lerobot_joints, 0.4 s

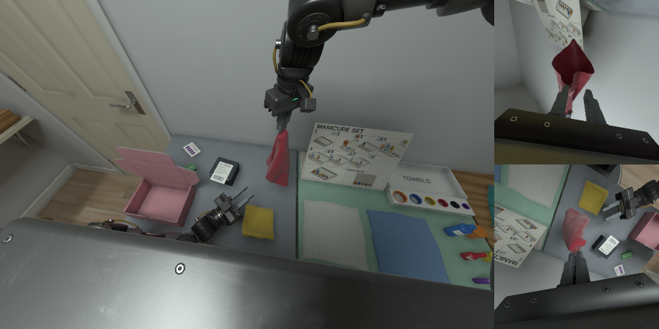R joints 122 4 -110 97 -69 29 146, 497 -40 441, 0 0 -100, -59 81 0, 2. L joints 13 33 -88 102 49 16 25, 387 46 190, 71 -67 20, 69 73 0, 29. Torso joints 899. Base. Head 8 56. Camera 121 10 783, 55 8 -83, 14 -99 0
{"right_j1.pos": 121.8, "right_j2.pos": 4.3, "right_j3.pos": -110.3, "right_j4.pos": 96.8, "right_j5.pos": -68.7, "right_j6.pos": 29.3, "right_j7.pos": 146.0, "right_grip.pos": 2, "left_j1.pos": 12.8, "left_j2.pos": 32.6, "left_j3.pos": -88.2, "left_j4.pos": 102.0, "left_j5.pos": 48.6, "left_j6.pos": 15.7, "left_j7.pos": 24.7, "left_grip.pos": 26, "t1.pos": 899.3, "forward.pos": 0.0, "left.pos": 0.0, "turn_left.pos": 0.0, "pan.pos": 8.1, "tilt.pos": 56.1}

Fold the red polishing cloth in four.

{"right_j1.pos": 121.8, "right_j2.pos": 4.3, "right_j3.pos": -110.3, "right_j4.pos": 96.8, "right_j5.pos": -68.7, "right_j6.pos": 29.3, "right_j7.pos": 146.0, "right_grip.pos": 0, "left_j1.pos": 12.8, "left_j2.pos": 32.6, "left_j3.pos": -88.2, "left_j4.pos": 102.0, "left_j5.pos": 48.6, "left_j6.pos": 15.7, "left_j7.pos": 24.7, "left_grip.pos": 26, "t1.pos": 899.3, "forward.pos": 0.0, "left.pos": 0.0, "turn_left.pos": 0.0, "pan.pos": 8.0, "tilt.pos": 56.1}
